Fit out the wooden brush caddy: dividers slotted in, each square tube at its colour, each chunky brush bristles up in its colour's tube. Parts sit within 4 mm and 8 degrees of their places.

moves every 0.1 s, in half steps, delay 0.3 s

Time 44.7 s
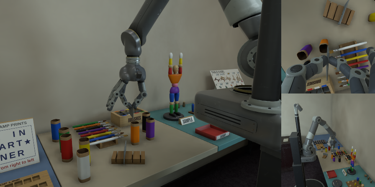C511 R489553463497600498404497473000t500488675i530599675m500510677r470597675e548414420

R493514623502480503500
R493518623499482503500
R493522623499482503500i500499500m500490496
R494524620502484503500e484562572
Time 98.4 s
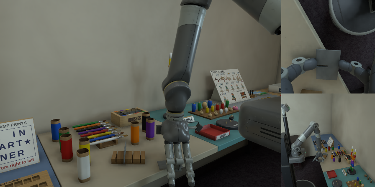C511 R528598415500600501508501400046t500463658i530613667m500532660r470606671e553433411

Rt500501500m500498500
Rt500500501m500501500r500501500
Rt500498503m500502500
Rt500497504m500503501
Rt500499501i500504497m500504504r500506496
Ri500505496r500507495
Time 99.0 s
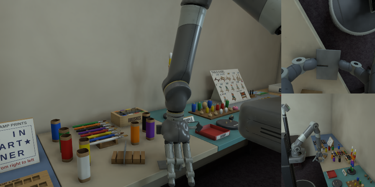C511 R528598415500600501508501400046t500463659i530613667m500533660r470606671e553433411

R500502500i500504497
Rt500499499
hold
hold
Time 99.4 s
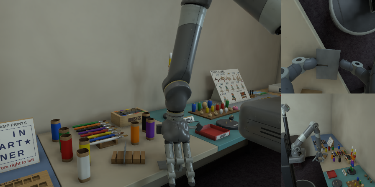C511 R528597415500600502508501400051t500462660i530616665m500537664r470611668e553433411

R500496500t500499500
R500490500t500499501
R500478500t500499502i500503498r500504497
R500466500i500505496r500507494
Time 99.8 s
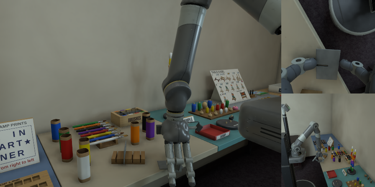C511 R528598415500600501508501400052t500462659i530618663m500537664r470614666e553433411

R502456499i500505495r500508493
R500448500i500505495r500507494
R500448500
R500454500
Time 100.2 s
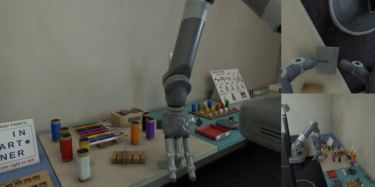C511 R528593415500600501508501400053t500461661i530619662m500537664r470617663e558430411

R500470500r500501499
R500488500r500501499
Ri500501500
hold
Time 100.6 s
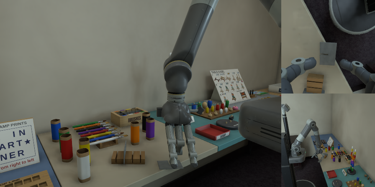C511 R528581415500600502508502400053t500461662i530624657m500537664r470624658e569423409

hold
Rt500497503m500503502
Rt500484512m500515511
Rt500465516m500535515
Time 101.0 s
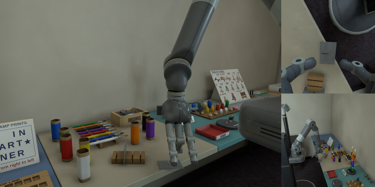C511 R528580415500600501508501400053t500461662i530625656m500537664r470624657e570422409

Rt500456511m500539511
Rm500531503
Rt500482500m500520499
Rt500493499
Rt500494498
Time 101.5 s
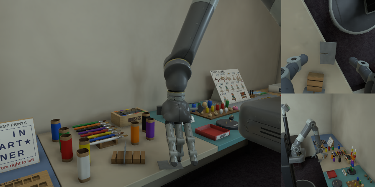C511 R528580415500600501508501400118t500429678i530625657m500571679r470624657e570422409

Rt500496499m500499500
R501500494507500500500t500506499m500490500
R502500485516500499500t500511500m500488500
R502500477521502499500t500510499m500490499e457488430
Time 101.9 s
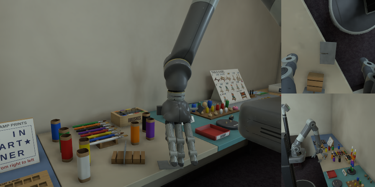C511 R528580415500600501508501400152t500411677i530625657m500591678r470624657e570422409

R502500477522502498500t500508499m500490499e459490429
R503500479522502498500t500507499m500489499e460494430
R502500477523502499500t500507500m500488500e465498437
R504500473527504497500t500507499m500487500e465504442
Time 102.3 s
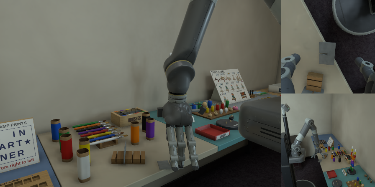C511 R529580413501599511507511401136t500419677i530625657m500578678r470624657e564420399

R505500471531504497500t500507500m500487501e457512444
R503502465537504498500t500508499m500487500e447520439
R504504462541504497500t500508500m500488500e437532431
R503506465542504499500t500509500m500488500
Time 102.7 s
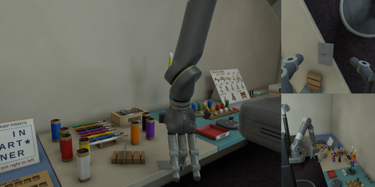C511 R529580409502597526506526404117t500426676i530625657m500566678r470624657e556420385

R502510470542504499500t500510500m500488500
R502516477541504497500t500510500m500488500
R500524486541506497500t500510500m500488500
R499530491541506497500t500510500m500488500
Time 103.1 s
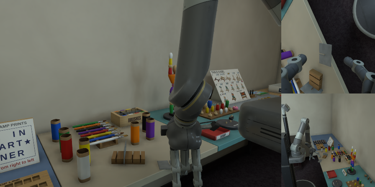C511 R530581401505583555503555417090t500435676i530625657m500548678r470624657e543426370

R496536498540504496500t500511500m500488500
R495538503541504497500t500512500m500494500
R496540505541504497500t500512500m500495500
R496538505538504497500t500512500m500496500
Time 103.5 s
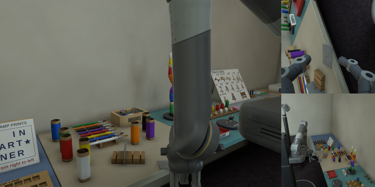C511 R530585398509562578501578438064t500447676i530625657m500534678r470624657e527444353

R496532505532502498500t500512500
R498524504523500499500t500512500
R501512502511500498500t500501499m500497499
R500504500502500499500t500504499i500498502m500492498r500497503
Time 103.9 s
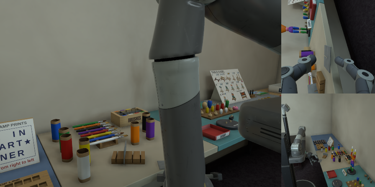C511 R529593399513534593502594465043t500460676i530625657m500526678r470624657e516471337

Rt500505500i500499500m500499500r500501500
Rt500504501m500502501
Rt500504500i500501499r500501499
Rt500503500i500503497
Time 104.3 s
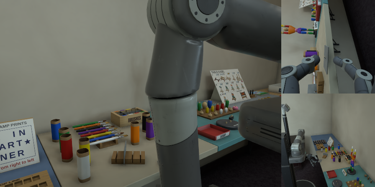C511 R529596400514524596502597476031t500468676i530625657m500521677r470624657e515481332

Ri500503497
Ri500505496
Ri500503497r500503497
hold
Ri500505496
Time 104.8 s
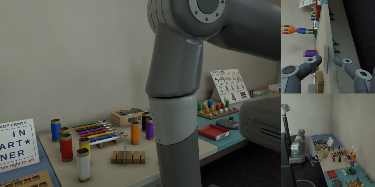C511 R529596400514524596502597475027t500473676i530621661m500523678r470623659e515481332

Ri500505496
R502500503
R503502512
R501504521
R501506523
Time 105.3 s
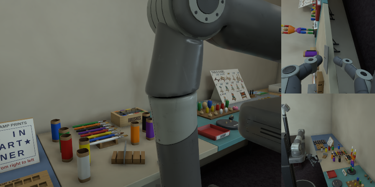C511 R529596400514524596502597475026t500474676i530622660m500523678r470623659e515481332

R502506522
R504506521
R502506522
R502504522
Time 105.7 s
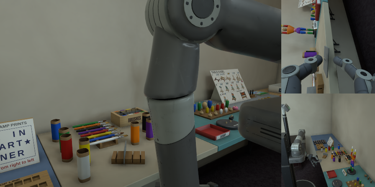C511 R529597404514524596502597475026t500474676i530624657m500523678r470623659e514482334

R502504518
R502502511
hold
hold
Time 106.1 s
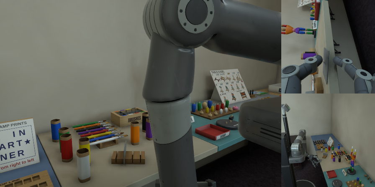C511 R530599409514524596502597475026t500474676i530624657m500523678r470623659e513483336

Rt500502500m500497500r500502498
Rt500505500m500495500
Rm500495500
Rt500505500m500495500
Rt500505500m500495500
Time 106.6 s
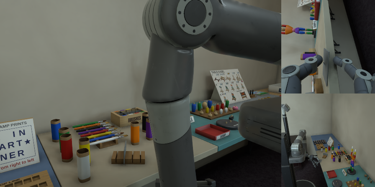C511 R530599410514524596502597475024t500475676i530624657m500522678r470622659e513484337

Rt500505500m500495500
Rt500505500m500494500
Rt500505500m500494500
Rt500505500m500494500
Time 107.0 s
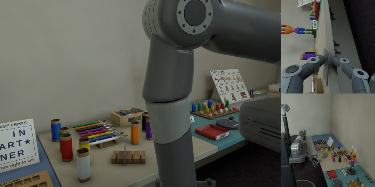C511 R530599410514524596502597475012t500481676i530624657m500516678r470622660e513484337

Rt500505500m500495499
Rt500501499m500496498
Rt500506497i500498502m500489495r500501499
Rt500509496i500493506m500485493r500496503
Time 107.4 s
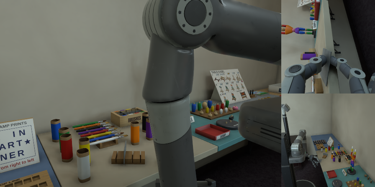C511 R530599409514524596502597475003t500485676i530624657m500511679r470622660e513484337

R500500500t500506497i500492506m500491496r500492506
Rt500505498i500492507m500493497r500492506
Ri500492506r500496503
Ri500492505r500499501
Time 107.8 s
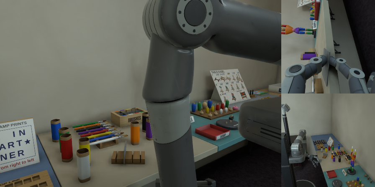C511 R530599409514524596502597475000t500486676i530620661m500508678r470617664e513484337

Ri500492505
Ri500492505
R500496500i500492505r500499500
R500490500i500492505
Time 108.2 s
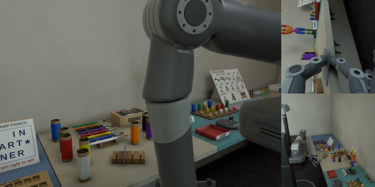C511 R530599409514524596502597475000t500486676i530610669m500508678r470608670e513484336

R500486500500502500500
R500486500i500497501r500495503
R500486500i500499500r500493504
R500486500
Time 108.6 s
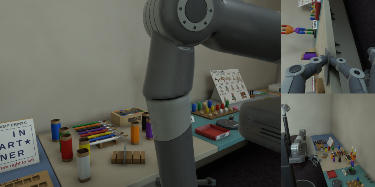C511 R530597409514524596502597475000t500486676i530601674m500508678r470607670e513483336

R500490500i500497501
Rr500497501
hold
Ri500498501r500497501
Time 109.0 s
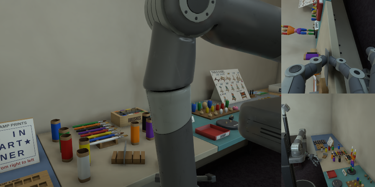C511 R530594409514524596502597475000t500486676i530599675m500508678r470601674e514479337

R502500499498500501500r500496501
R502490499493504504500
R503478498485510507500
R502470496480514510500
R502466496477516512500t500506497
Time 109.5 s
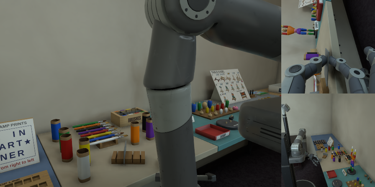C511 R530594409515525596501597474000t500486676i530595676m500508678r470595676e514479337

R502464496474518512500t500508497m500491496
R503464498476518511500t500509496m500489495
R504462502474518512500t500510496m500487494
R503462508471520514500t500511495m500485493
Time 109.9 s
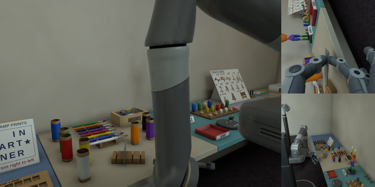C511 R531587408522541588490591460000t500486675i530594677m500508678r470594676e517463347

R502464522468524516500t500512494m500483492
R503468538468524516500
R504470547466524517500t500512495
R505470549466526517500
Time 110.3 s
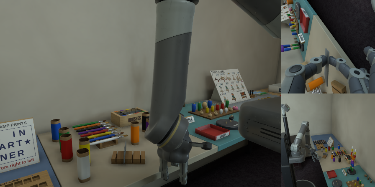C511 R531581408528559576477581446000t500487675i530594677m500508677r470594676e527442362

R507472552466524517500
R511474557465524515500
R517474563465524515500e575466554
R523476569466524517500e566474541
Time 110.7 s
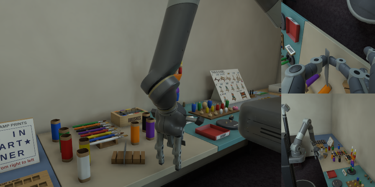C511 R532573418531582549454558433000t500487675i530594677m500508677r470594676e545426380

R528478573466524517500e559484543
R531480578466524517500e554494551
R532480579466524517500e547502555
R534480578466524517500e537510557
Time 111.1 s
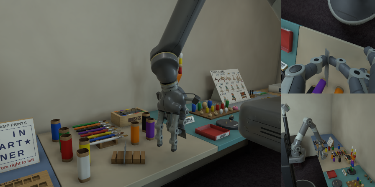C511 R536568432526594520436532431000t500487675i530594677m500508677r470594676e561419392

R530482569469520515500e531514556
R524486556475516513500
R516492532485510507500
R506498510t500511495m500484493r500500501
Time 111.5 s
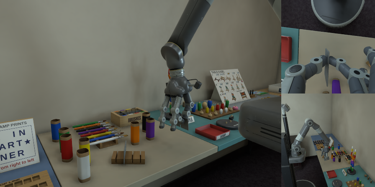C511 R543563449514599491421506439000t500487675i530594677m500508677r470594676e572419404

R499500498500500500500t500510495m500487494
Rt500506497i500499500m500493497r500499501
Rt500505498m500494498
B507500500
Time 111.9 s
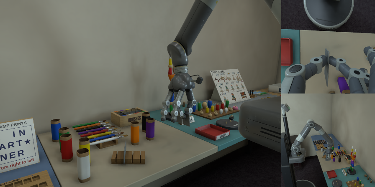C511 R545562454509598481417497444000t500487675i530594677m500508677r470595676e576421412

Ri500501500 B520500500
B534500500
B546500501
B553500501
